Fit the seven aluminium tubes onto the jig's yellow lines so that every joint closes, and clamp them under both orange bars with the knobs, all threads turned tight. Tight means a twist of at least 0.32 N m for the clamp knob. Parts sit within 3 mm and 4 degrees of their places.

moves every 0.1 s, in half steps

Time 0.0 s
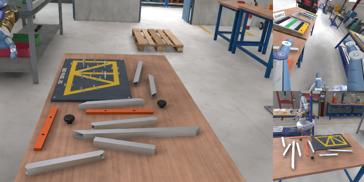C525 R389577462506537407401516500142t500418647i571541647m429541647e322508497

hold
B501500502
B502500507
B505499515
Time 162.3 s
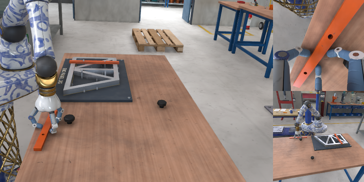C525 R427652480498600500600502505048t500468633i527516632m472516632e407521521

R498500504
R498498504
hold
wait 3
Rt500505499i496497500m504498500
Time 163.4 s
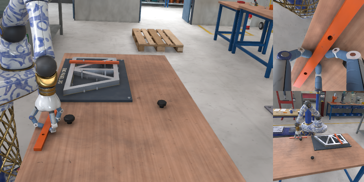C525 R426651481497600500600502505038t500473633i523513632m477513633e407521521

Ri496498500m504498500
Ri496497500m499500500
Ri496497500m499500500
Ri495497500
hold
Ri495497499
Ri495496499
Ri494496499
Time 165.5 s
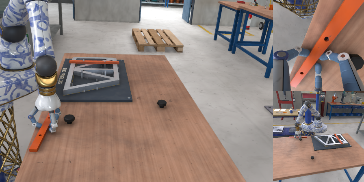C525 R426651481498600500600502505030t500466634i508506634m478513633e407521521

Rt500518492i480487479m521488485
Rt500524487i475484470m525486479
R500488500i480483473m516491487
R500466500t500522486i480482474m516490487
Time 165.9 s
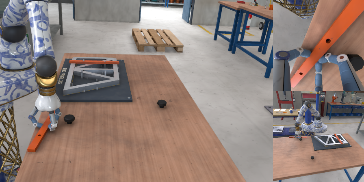C525 R426651481497600500600502506018t500470633i501507631m489507627e407521521

R500444500i480482474
R500428502i481482475
R502420510500496500500i483482476m518489484
R505420522500490500500
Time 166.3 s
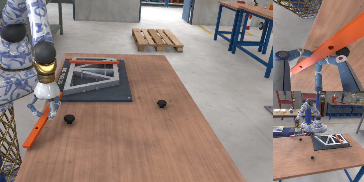C525 R427637482498600500600502507018t500471633i498508630m487507629e402513529

R508438546500482500500
R515464575500472500500
R518480595500464502500
R519490605500460502500
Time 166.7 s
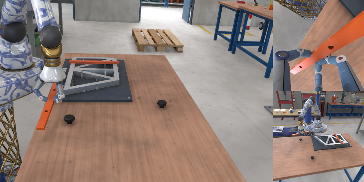C525 R430628497498600500596502526018t500471633i498508630m487507629e397505540

R521496605500460500500
R519496605502462500500
R519496605502460500500
R521496603502460500500
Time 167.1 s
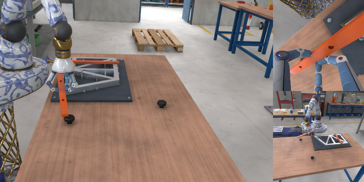C525 R434628517498600500586502551018t500471633i498508630m487507629e394502550

R519494603500462500500
R519494605500462500500
R519494605502460500500
R521496605502460500500
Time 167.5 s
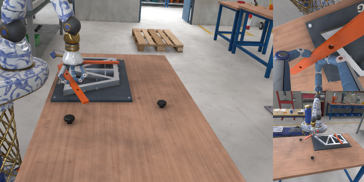C525 R439628543499600499564501577018t500471633i498508630m487507629e393500558

R521496603502460500500
R521494603502460500500
R519494603502462500500
R519496603502462500500
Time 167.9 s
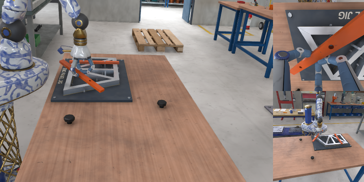C525 R444628566499600500538501593018t500471633i498508630m487507629e396500564

R521496605502460498500
R521494605502460498500e525512521
R518494599500462498500
R518496589502466498500
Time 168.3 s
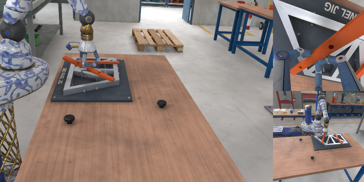C525 R448628586499600499512501599018t500471633i498508630m487507629e401502569

R515496577502472500500
R513498562502478500500
R508502544502484498500
R505506522500492498500
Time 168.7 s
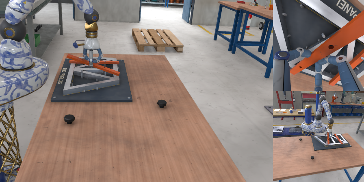C525 R451629603500600500490500600018t500471633i498508630m487507629e406505574

R502504508500496498500
hold
hold
hold
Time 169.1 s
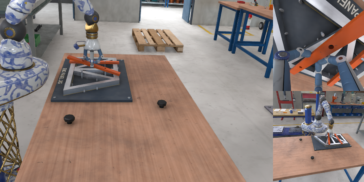C525 R451631604500600500488500599018t500471633i498508630m487507629e408506574

hold
hold
hold
hold
hold
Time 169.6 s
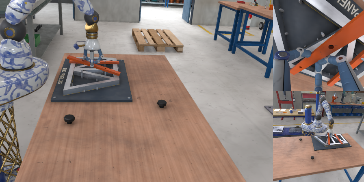C525 R451631604500600500488500599018t500471633i498508630m487507629e408506574

hold
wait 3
R498498500498494494500
R496502498497488488500
R496502496497488484500
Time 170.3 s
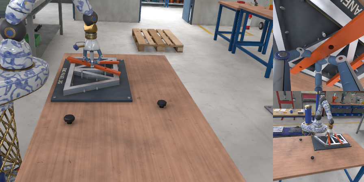C525 R451631604504600500484501599018t500471633i498508630m487507629e407505575

R496502496495488484500
R496504496495486484500
R496504496495486484500
R496504496493486484500
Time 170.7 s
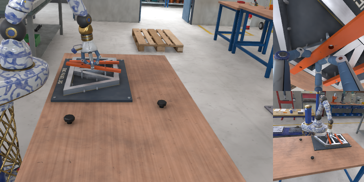C525 R451634603516599498474506596018t500471633i498508630m487507629e403504578

R496504498493488486500
R496500498495490488500
R496498498498494492500
R498496498498498496500
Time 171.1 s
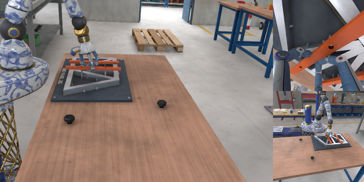C525 R451635603525597497468512594018t500471633i498508630m488507629e401504583

hold
hold
hold
hold
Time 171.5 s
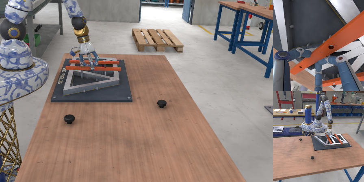C525 R451635603525597496468512594018t500471633i498508630m488507629e401504583

R498496500
R498498500496500498500
R500500500
R500504502
